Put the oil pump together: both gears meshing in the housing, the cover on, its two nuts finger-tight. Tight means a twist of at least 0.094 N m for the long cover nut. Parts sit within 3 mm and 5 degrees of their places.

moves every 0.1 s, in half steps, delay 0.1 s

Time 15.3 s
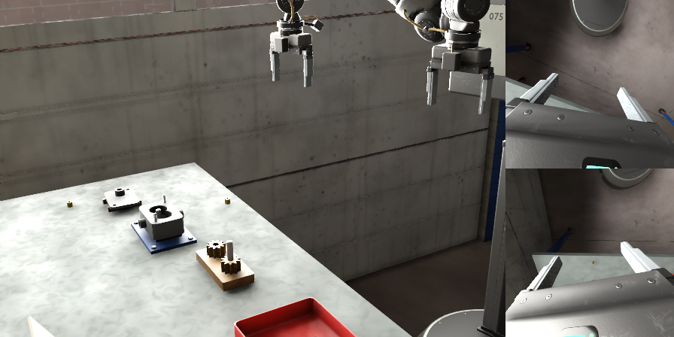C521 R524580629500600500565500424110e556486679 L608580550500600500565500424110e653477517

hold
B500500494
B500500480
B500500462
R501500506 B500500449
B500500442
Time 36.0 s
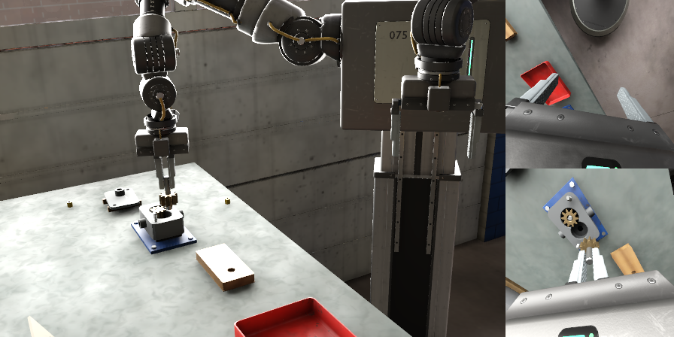C521 R447619549500600500600500506012e445503589 L574580477500600500597500478110e630477476

R480534523500504500500
R494526508
R500512503
hold
R503498500
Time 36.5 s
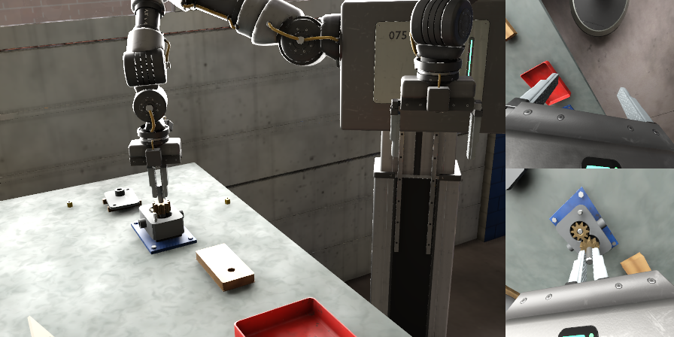C521 R443626554500600500600500504012e444506592 L574580477500600500597500478110e630477476

hold
hold
hold
hold
hold
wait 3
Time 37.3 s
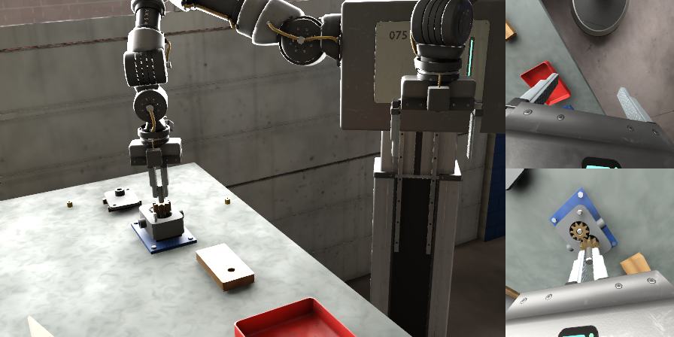C521 R443626554500600500600500504012e444506591 L574580477500600500597500478110e630477477

R501502499500496500500
R501504499500494500500
R500506500500496500500
R500508500
R500508500
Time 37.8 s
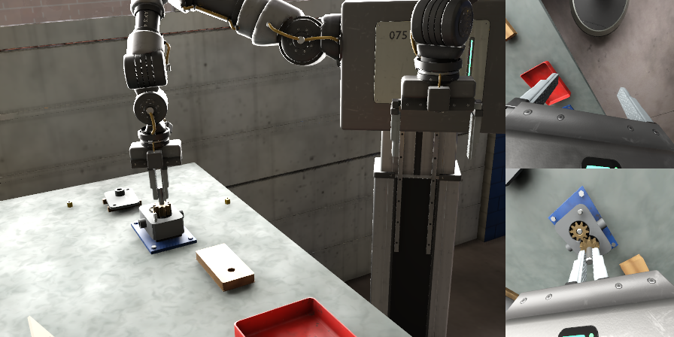C521 R443627554500600500600500507012e444507591 L574580477500600500597500478110e630477477

R500508500
R501508501
R503508500
R503508500
R500508500
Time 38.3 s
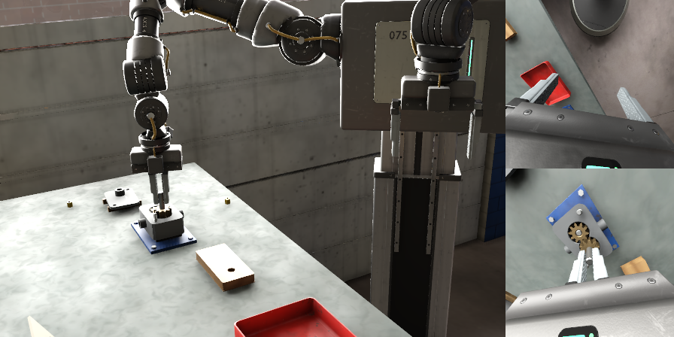C521 R443630554500600500600500507012e443510591 L574580477500600500597500478110e630477477

R500508500
R500506500
R501506501
R503508500
R501508499
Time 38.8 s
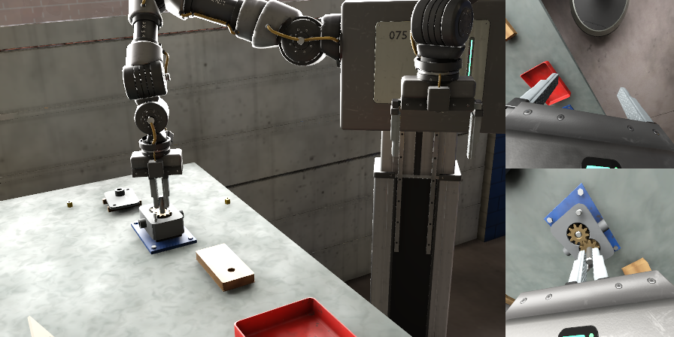C521 R443633554500600500600500507012e442512590 L574580477500600500597500478110e630477477

R500508500
hold
hold
hold
R500500500
hold
